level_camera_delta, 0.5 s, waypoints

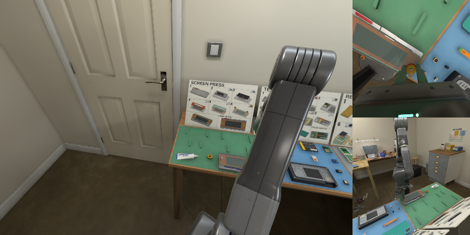R 424 680 484, 0 100 0, 90 0 44, 25. Base. Camera 726, 0 63 78, 100 0 0

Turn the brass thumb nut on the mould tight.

R500501501500575500475 B500500500
